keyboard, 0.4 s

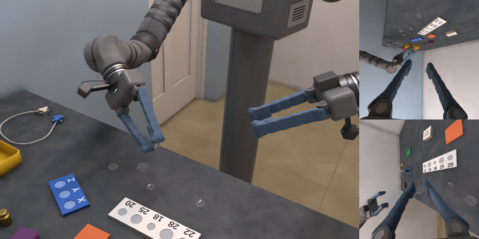R -58 448 600, 47 51 -72, -56 81 21, 23. L 153 362 552, -92 39 1, -7 -14 -99, 44. Camera 1389, 0 55 84, 100 0 0

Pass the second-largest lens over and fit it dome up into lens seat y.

R> a11 r11 w1 i8 e7 l13 x2 L> a21 r2 w4 k14 e8
